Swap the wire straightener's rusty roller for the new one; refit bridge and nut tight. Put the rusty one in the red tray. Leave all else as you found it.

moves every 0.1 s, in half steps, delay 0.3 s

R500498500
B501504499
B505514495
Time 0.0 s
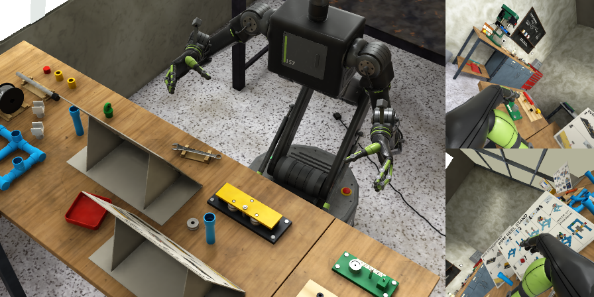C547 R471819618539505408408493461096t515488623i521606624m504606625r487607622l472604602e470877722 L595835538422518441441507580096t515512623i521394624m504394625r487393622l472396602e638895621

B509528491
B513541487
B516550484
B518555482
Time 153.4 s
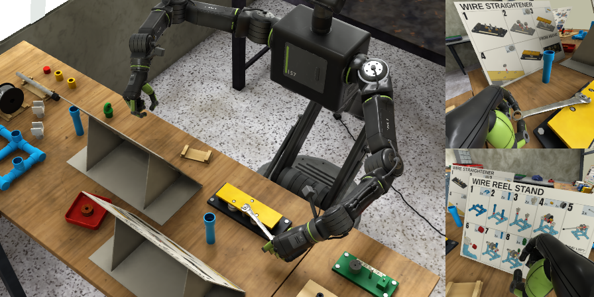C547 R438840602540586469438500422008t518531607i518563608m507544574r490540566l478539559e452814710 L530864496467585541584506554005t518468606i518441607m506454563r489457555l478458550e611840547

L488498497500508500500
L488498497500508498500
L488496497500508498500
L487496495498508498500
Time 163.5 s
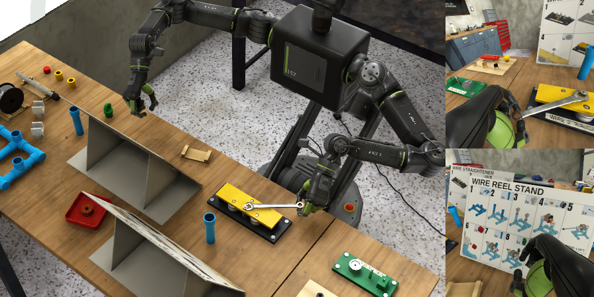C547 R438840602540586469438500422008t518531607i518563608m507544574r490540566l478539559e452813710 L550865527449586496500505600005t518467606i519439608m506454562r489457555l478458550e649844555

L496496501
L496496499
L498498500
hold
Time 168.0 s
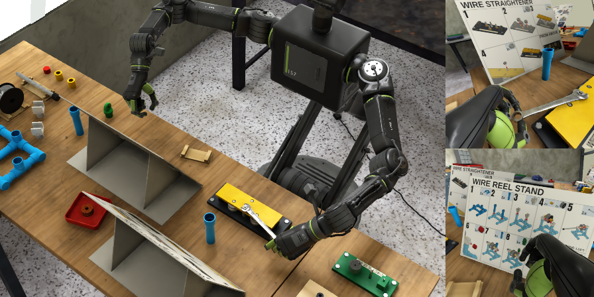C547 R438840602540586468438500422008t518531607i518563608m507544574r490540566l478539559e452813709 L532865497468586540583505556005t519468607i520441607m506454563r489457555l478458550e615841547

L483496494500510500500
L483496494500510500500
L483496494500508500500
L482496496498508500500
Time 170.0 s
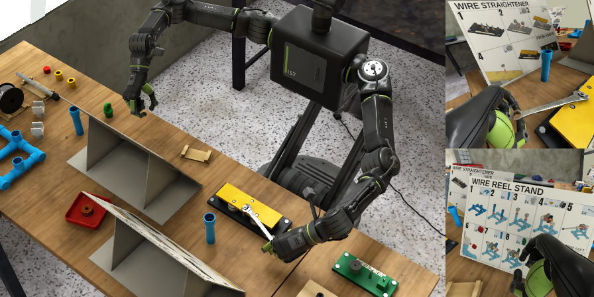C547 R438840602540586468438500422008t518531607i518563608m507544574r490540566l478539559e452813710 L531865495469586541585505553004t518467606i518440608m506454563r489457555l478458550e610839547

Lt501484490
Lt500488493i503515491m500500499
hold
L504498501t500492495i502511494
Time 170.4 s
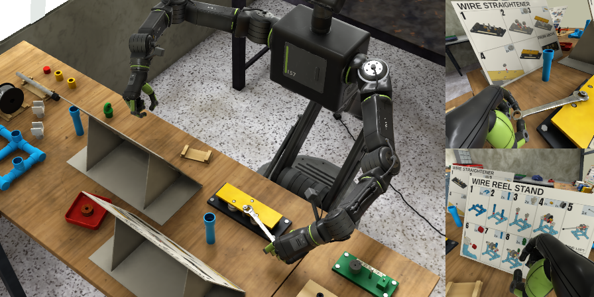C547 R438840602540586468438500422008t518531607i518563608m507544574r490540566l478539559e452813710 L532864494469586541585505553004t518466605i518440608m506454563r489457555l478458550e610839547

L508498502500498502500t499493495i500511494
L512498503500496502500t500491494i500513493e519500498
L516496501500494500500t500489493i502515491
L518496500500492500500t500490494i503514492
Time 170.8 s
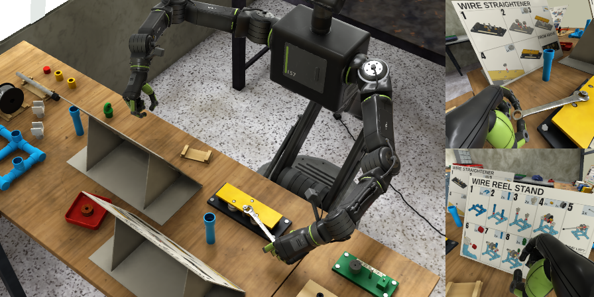C547 R438840602540586469438500422008t518531607i518563608m507544574r490540566l478539559e452813710 L533865494468586540584506554005t518467605i518439609m506454562r489457555l478458550e611839547

L522498501500490500500t500489494i503515491m500500501
L525496506502488500500t500493496i502511494m501500500
L526494510502484500500t500496497i501509495
L526496514500484500500
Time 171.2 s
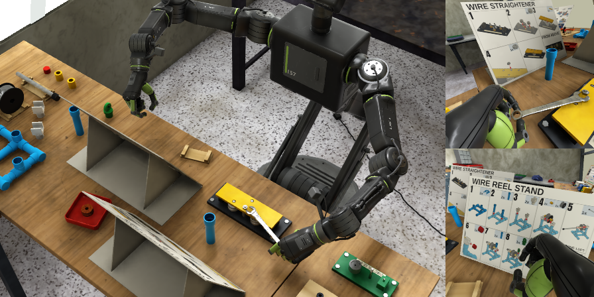C547 R438840602540586469438500422008t518531607i518563608m507544574r490540566l478539559e452813710 L537864494466586538580506559004t518466605i520439608m506454562r489457555l478458550e618840547

L525496518500484500500t501496498
L524496520500482500500m499500501
L524496520500482500500t500495497i501511494
L524496522500480500500t500495497i501510495
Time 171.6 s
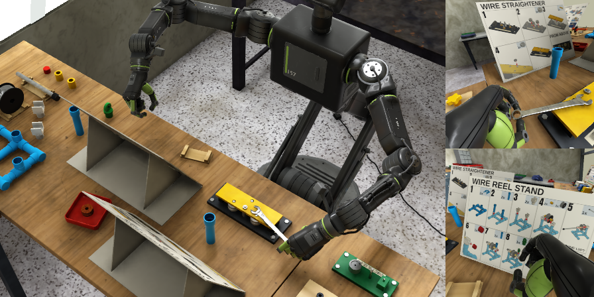C547 R438840602540586468438500422008t518531607i518563608m507544574r490540566l478539559e452813710 L542864497461586534572505569005t518467605i519439608m507454562r489457555l478458550e629842549

L523496526500478500500
L524496532502476500500
L524496540502472500500
L525498544500470500500i502511494
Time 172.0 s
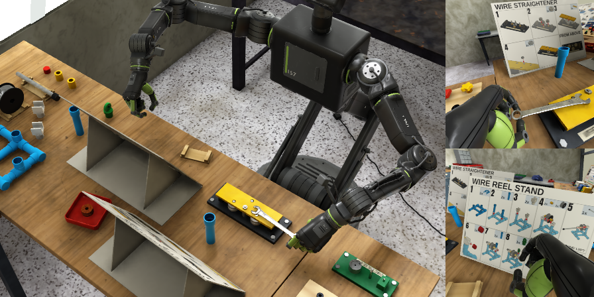C547 R438840602540586469438500422008t518531607i518563608m507544574r490540566l478539559e452813710 L546864502456586527560505580005t518467605i518439608m506454563r489457555l478458550e641842552

L524498548500468500500t501492496i503513493
L522498550502468500500t501490495i503514492
L516498549502468500500t501488494i503516491
L514498550502468500500t501486493i502517489
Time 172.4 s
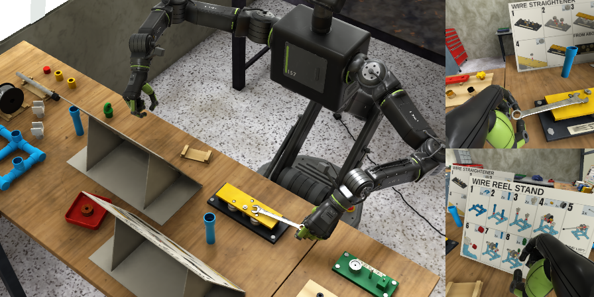C547 R438840602540586469438500422008t518531607i518563608m507544574r490540566l478539559e452813710 L551864512451586516539505592005t518467605i519439608m506454563r489457555l478458550e653839556

L511498552502466500500t502484491i503519487
L507496551500466498500i504519488
L501498549500468498500
L498500545502472500500e476512489
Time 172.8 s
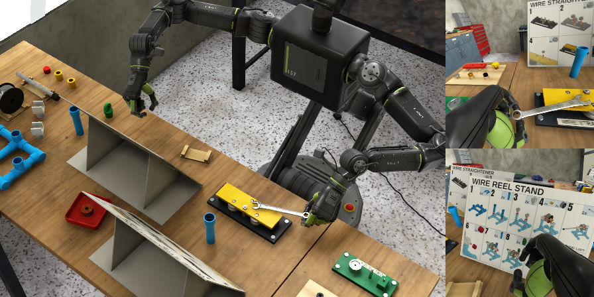C547 R438840602540586469438500422008t518531607i518563608m507544574r490540566l478539559e452813710 L554864521448586505518505598004t517467605i518440608m506454563r489457555l478458550e657838559

L497500534502480500500
L495498521500486498500
L497500512500492498500t501489494i503515491m500500499
Lt501493497i502511494
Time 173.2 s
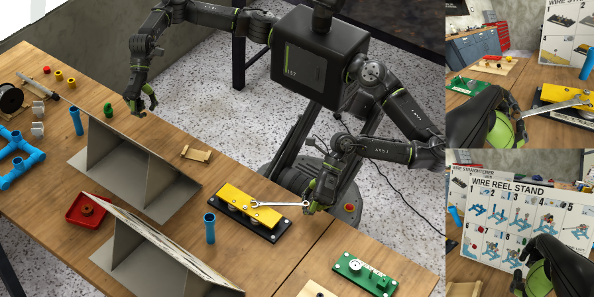C547 R438840602540586469438500422008t518531607i518563608m507544574r490540566l478539559e452813710 L554864529448586494497505600004t517467605i518440607m506454563r489457555l478458550e653840557

Lt500496498i501509496
hold
Li502509495
hold
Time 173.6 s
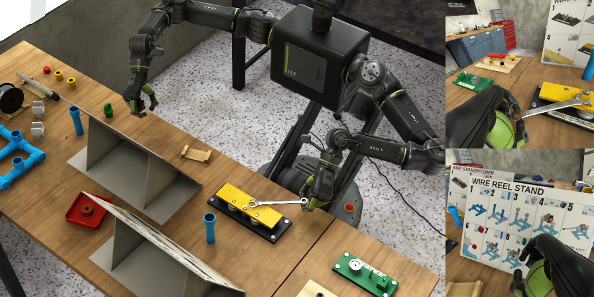C547 R438840602540586469438500422008t518531607i518563608m507544574r490540566l478539559e452813710 L553864531449586493494505600005t517467606i518439608m506454562r489457555l478458550e651841556

hold
L500496498
hold
hold
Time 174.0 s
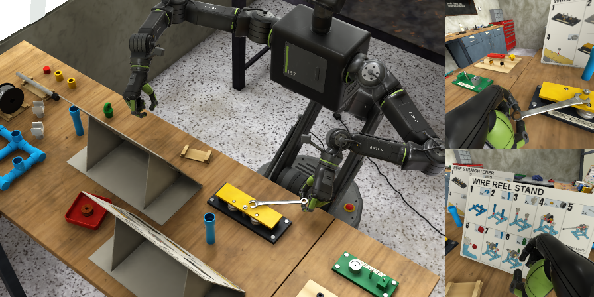C547 R438840602540586468438500422008t518531607i518563608m507544574r490540566l478539559e452813710 L553864531449586493494505600005t517467606i518440608m506454562r489457555l478458550e651841556

hold
L499500504500496502500
L498502508500492502500
L498502510500490500500
L496502507500490500500
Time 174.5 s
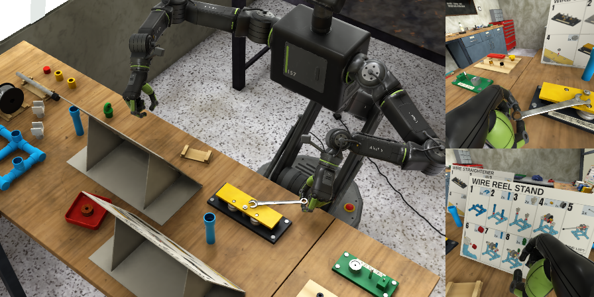C547 R438840602540586468438500422008t518531607i518563608m507544574r490540566l478539559e452813710 L553864530449586492493505600005t517467606i518440608m506454562r489457555l478458550e650842556

hold
hold
hold
L502498500
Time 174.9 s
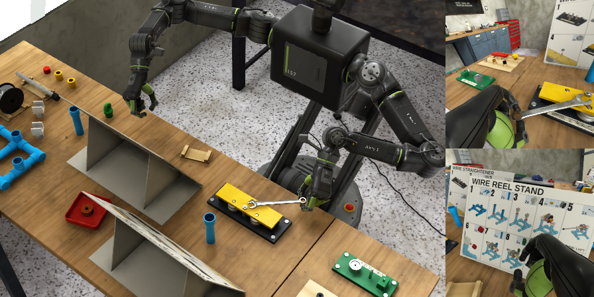C547 R438840602540586469438500422008t518531607i518563608m507544574r490540566l478539559e452813710 L552865531449586489487505599005t517467606i518440608m506454562r489457555l478458550e647844555

L501498496
L499498496
L497498497
L494498499
L494498499
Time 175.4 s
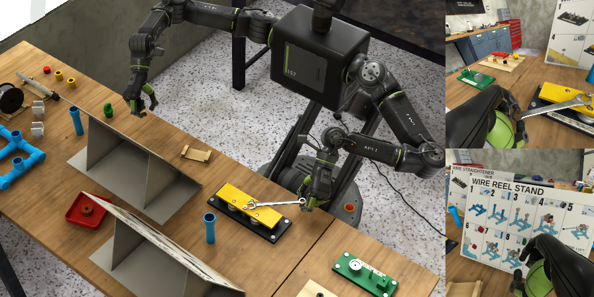C547 R438840602540586468438500422008t518531607i518563608m507544574r490540566l478539559e452813710 L552865531449586489487505599005t517467606i518440608m506454562r489457555l478458550e647844555

L494498499
L496498499
L496498499
L496498499
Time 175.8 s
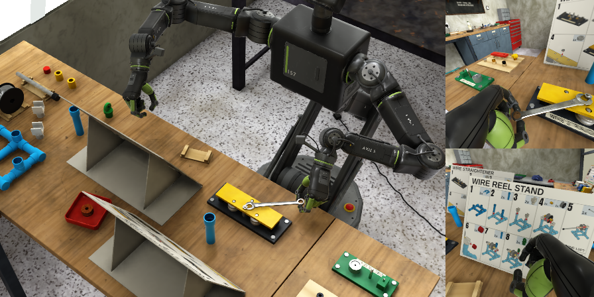C547 R438840602540586468438500422008t518531607i518563608m507544574r490540566l478539559e452813710 L550865530449586489487505599005t517467606i518440608m506454562r489457555l478458550e645845554

L494498499
L494498499
L496498501
L496498501t501495497m500500501
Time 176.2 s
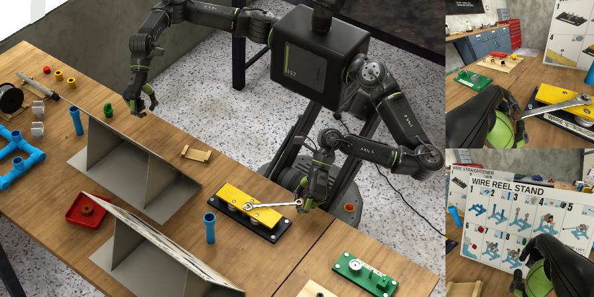C547 R438840602540586468438500422008t518531607i518563608m507544574r490540566l478539559e452813710 L549865530449586489487505599005t517467606i518440608m506454562r489457555l478458550e644845554

L496498499
hold
hold
hold
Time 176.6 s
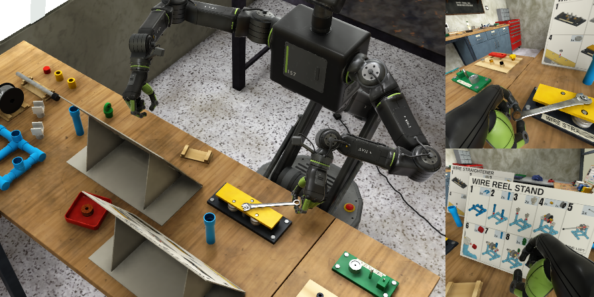C547 R438840602540586469438500422008t518531607i518563608m507544574r490540566l478539559e452813710 L548865529449586489487505599005t517467606i518440608m506454563r489457555l478458550e642846553

L502498498500502500500
L501498494500506500500
L502498490500508500500
L503496488500508500500
L502496490500508500500
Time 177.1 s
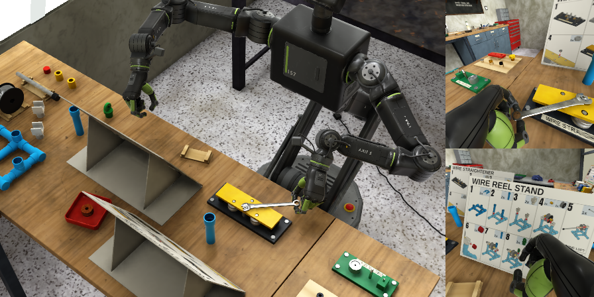C547 R438840602540586468438500422008t518531607i518563608m507544574r490540566l478539559e452813710 L548865528449586490489505599005t517467606i518440608m506454563r489457555l478458550e643845554

L502498490500508500500
L500498490500508500500
L501498488500508500500
L501498486498508500500t502492496i502510494
